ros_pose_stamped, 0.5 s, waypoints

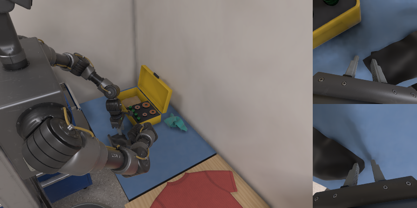R 430 25 22, 3 4 -100, 74 -67 0, 33. L 432 255 19, 11 -10 -99, -66 -75 0, 34. Base. Camera 88 -672 1072, 41 64 -65, 85 -52 3
right_pose: {position: {x: 0.4304, y: 0.0246, z: 0.0217}, orientation: {x: -0.914, y: -0.405, z: -0.023, w: 0.010}}
right_gripper: {position: 0.0333}
left_pose: {position: {x: 0.4319, y: 0.2547, z: 0.0189}, orientation: {x: 0.933, y: -0.352, z: 0.067, w: 0.026}}
left_gripper: {position: 0.0338}
base: {forward: 0.0000, left: 0.0000, turn_left: 0.000}

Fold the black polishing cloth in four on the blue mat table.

right_pose: {position: {x: 0.4277, y: 0.0272, z: 0.0137}, orientation: {x: -0.914, y: -0.404, z: -0.025, w: 0.013}}
right_gripper: {position: 0.0205}
left_pose: {position: {x: 0.4289, y: 0.2510, z: 0.0115}, orientation: {x: 0.933, y: -0.352, z: 0.066, w: 0.027}}
left_gripper: {position: 0.0214}
